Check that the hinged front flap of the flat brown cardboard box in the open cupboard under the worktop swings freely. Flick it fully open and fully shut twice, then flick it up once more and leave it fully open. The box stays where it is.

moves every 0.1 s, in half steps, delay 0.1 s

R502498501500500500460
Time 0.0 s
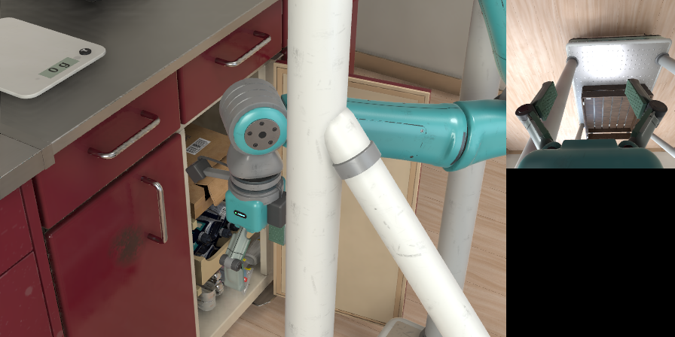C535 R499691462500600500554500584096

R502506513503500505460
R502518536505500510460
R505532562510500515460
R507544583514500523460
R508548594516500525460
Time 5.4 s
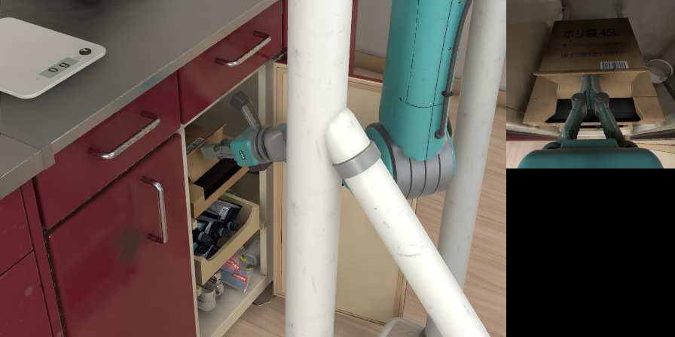C535 R477730587423542549554500584000

R516444488
R479428515
R446470536
R438522541
R487528509
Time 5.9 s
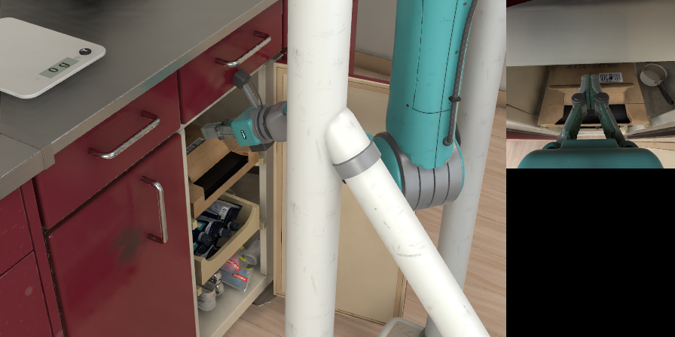C535 R476720588424542549554500584000

R546512470
R570512453
R565528456
R552546465
R541558472
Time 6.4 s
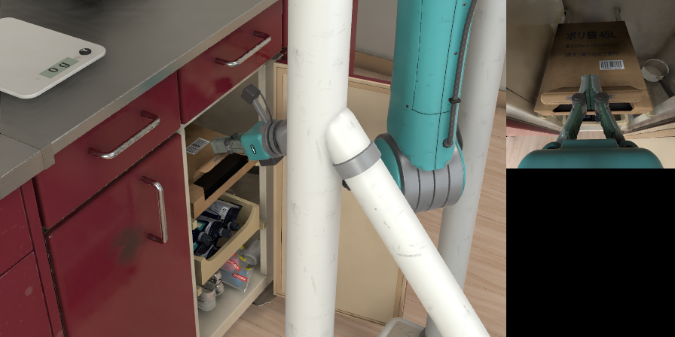C535 R483726583423542549554500584000

R523554486
R509540496
R502520501
hold
R501498498
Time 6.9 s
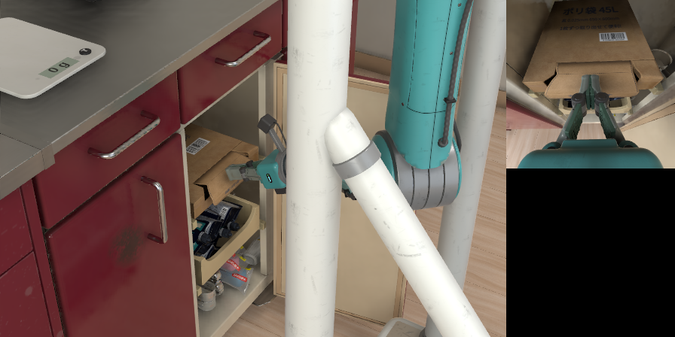C535 R489738579423542549554500584000

hold
R503498497
R520500487
R536508477
R533542478
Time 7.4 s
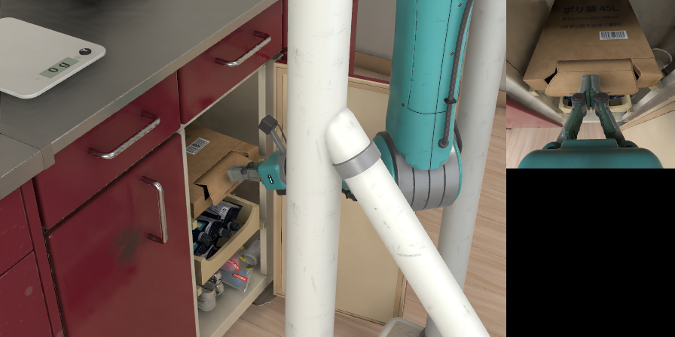C535 R490738578423542549554500584000

R517570490
R490558507
R472524519
R485478510
R503440497
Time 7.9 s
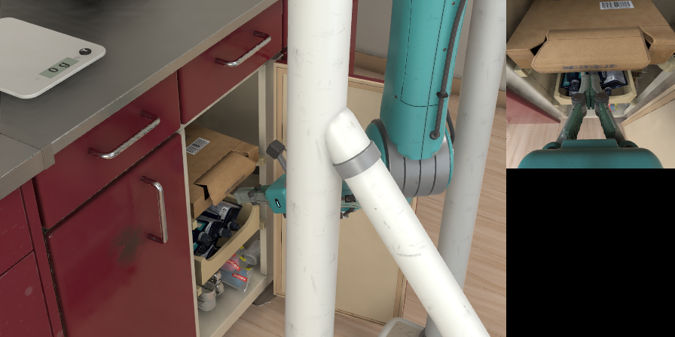C535 R492750577423541549554500584000

R498422499
R482422512
R464436523
R452454530
R444474536
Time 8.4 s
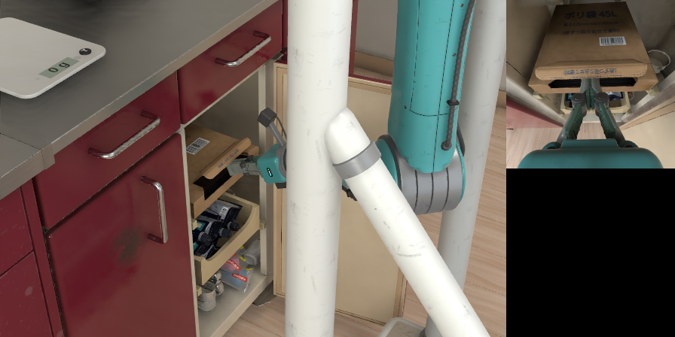C535 R488733580424542549554500584000

R446492536
R464498525
hold
R520488487
R539472474
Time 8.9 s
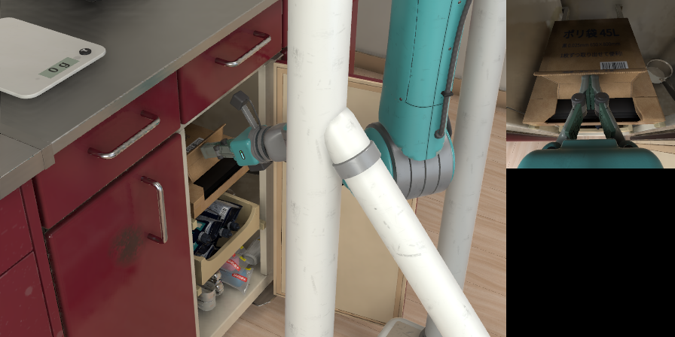C535 R477730587423542549554500584000

R516442488
R479428515
R444470536
R436522540
R487526509
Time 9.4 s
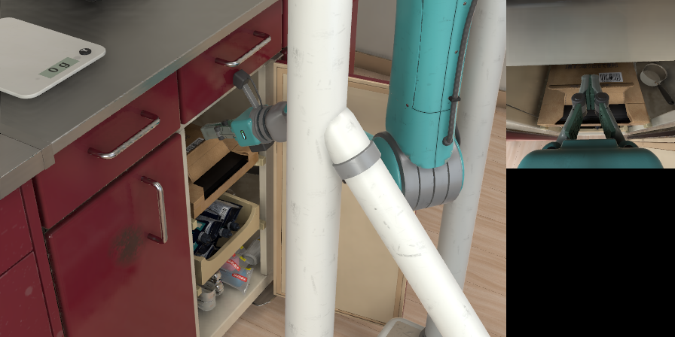C535 R475720588424542549554500584000

R548512470
R570512453
R565528456
R554546465
R541558472
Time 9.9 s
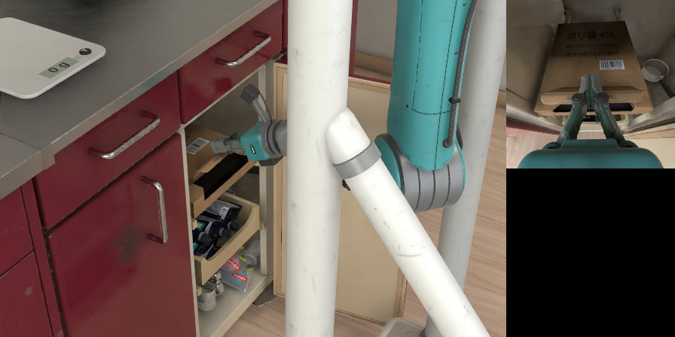C535 R483726583423542549554500584000

R523556486
R510544495
R520522487
R538512476
R536538477
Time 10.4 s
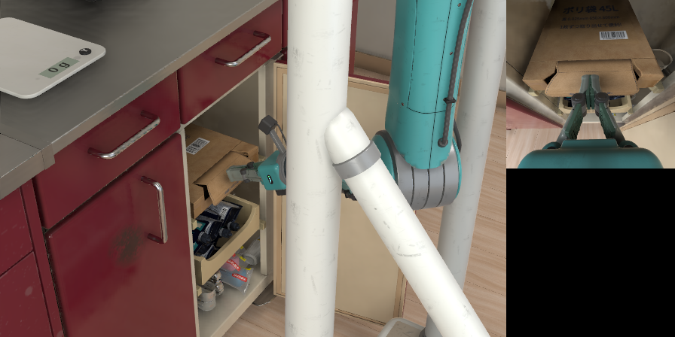C535 R490738578423542549554500584000

R518570488
R490558507
R472524519
R483478510
R503442497
